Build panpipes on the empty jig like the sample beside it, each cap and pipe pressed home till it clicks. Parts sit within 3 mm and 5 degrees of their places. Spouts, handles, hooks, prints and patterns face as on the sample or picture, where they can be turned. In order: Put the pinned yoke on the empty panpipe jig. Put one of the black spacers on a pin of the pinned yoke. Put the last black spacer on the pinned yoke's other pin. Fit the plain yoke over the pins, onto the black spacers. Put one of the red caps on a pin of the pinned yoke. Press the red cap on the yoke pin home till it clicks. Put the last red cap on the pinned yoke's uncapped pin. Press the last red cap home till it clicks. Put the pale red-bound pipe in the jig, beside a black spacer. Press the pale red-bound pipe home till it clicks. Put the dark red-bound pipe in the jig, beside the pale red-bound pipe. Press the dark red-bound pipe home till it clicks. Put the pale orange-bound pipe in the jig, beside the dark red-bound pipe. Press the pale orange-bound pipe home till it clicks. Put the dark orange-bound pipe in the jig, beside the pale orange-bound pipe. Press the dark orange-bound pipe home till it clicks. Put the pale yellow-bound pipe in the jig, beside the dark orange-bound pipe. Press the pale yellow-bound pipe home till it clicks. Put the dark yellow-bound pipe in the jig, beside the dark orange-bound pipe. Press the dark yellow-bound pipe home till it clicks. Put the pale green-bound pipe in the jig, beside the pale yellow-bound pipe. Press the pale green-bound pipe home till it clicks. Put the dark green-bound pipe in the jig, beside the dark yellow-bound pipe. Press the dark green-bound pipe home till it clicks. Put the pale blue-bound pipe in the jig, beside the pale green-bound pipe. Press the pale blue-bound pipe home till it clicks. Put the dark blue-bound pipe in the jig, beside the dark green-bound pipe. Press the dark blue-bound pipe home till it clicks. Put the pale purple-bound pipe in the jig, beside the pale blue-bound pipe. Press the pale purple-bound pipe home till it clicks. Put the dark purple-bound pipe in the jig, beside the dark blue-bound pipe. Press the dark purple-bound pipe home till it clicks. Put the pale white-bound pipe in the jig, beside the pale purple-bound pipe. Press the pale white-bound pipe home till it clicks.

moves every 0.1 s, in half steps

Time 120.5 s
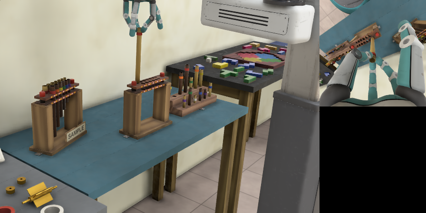C520 R488564598500600500412500548011t500487646i589471645m508510646r492511645l411471645e547426561

hold
R502492498r506490494
R502486498
R504482501
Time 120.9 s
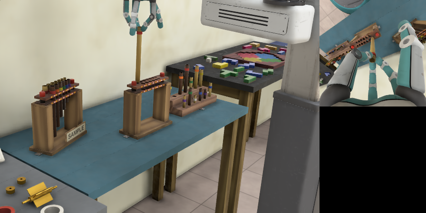C520 R488563598500600500412500548011t500487646i589471645m508510646r492511646l411471645e548426561

R504482501
hold
hold
R502498498
